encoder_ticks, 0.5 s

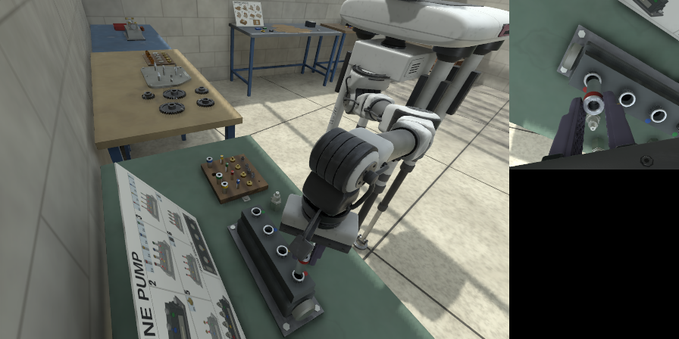R joints -54 102 85 51 83 102 148, 821 315 198, 0 0 -100, 57 -82 0, 21. Torso joints 584. Base. Camera 1063 439 596, -49 -60 -64, -81 58 8
1428,3214,3016,2624,2994,3208,3729,21,584,0,0,2048

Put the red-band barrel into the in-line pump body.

1409,3200,3019,2661,2997,3193,3713,13,584,0,0,2048
